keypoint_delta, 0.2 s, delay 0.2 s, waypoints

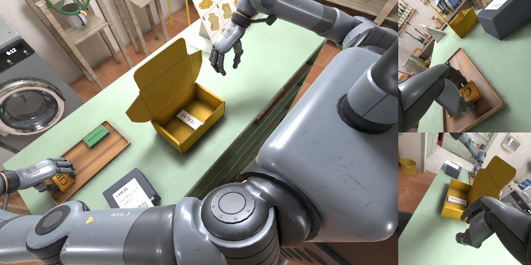R 63 507 537, 8 99 -14, -89 1 -46, 34, tips 17 21 124, 26 72 125, 6 72 125, -15 72 121. L -511 624 184, -7 100 7, -67 0 -74, 40, tips 17 -18 123, 26 -74 125, 6 -75 125, -15 -74 121. Base. Camera 646, -7 87 48, 100 8 0

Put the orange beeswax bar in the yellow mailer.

R500501499504499502496499498t500500500i500499500m500499500r500500500 L500480501510500509490500487t501476495i499513497m500507498r500504499 B500500500
